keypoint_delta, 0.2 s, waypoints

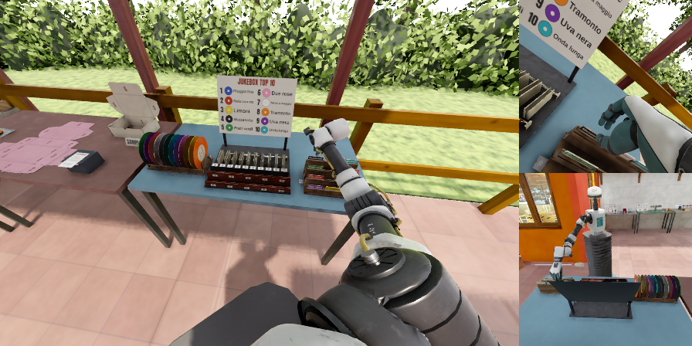R 291 519 681, 2 100 7, 14 -7 99, 13, tips 15 32 125, 23 60 125, 7 61 125, -10 40 66, -21 39 60. Base. Head -32 43. Camera 680, 1 70 71, 100 -1 0

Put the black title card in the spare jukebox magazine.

R505533502499501505497501496t500500500i501500500m500499501r500500501l500500500 B500500500 E501498
